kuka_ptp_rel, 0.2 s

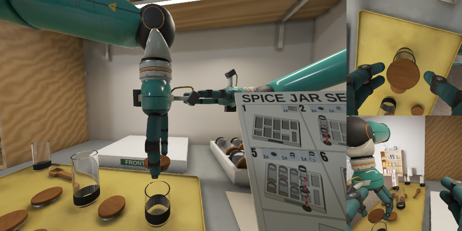R joints 103 82 -95 97 23 58 152, 516 -122 264, 0 100 0, 100 0 -1, 112, tips 0 -65 146, 12 64 147, -12 64 147. L joints 123 41 -85 109 -82 79 -93, 414 -14 134, 3 -1 -100, -99 11 -3, 60, tips 0 39 146, 12 -37 146, -12 -38 147. Torso joints 393. Base. Camera 188 -13 235, 99 -14 -8, -14 -99 0

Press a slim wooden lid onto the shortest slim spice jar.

R: GRIP(112.1)
L: PTP_REL {A1 -0.27, A2 -0.08, A3 -0.17, A4 0.06, A5 -0.35, A6 -0.20, A7 0.09}
L: GRIP(37.2)
L: SET_thumb({thumb_x 0.0, thumb_y -10.2, thumb_z 0.0})
L: SET_index({index_x 0.0, index_y 10.4, index_z 0.1})
L: SET_middle({middle_x 0.0, middle_y 10.2, middle_z 0.0})
